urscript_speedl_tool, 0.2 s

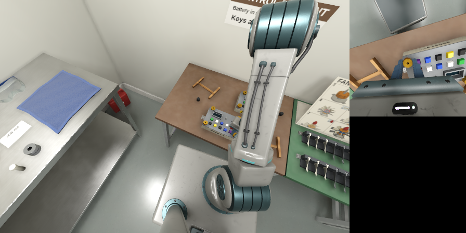R 331 720 276, 1 100 0, -80 0 60, 24. Base. Camera 785, 0 88 47, 100 0 0

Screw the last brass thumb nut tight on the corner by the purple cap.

speedl(in_tool([0.001, 0.001, 0.001, -0.01, -0.02, -1.97]), a=5)
rq_move(163)
set_base([0.000, 0.000, 0.00])
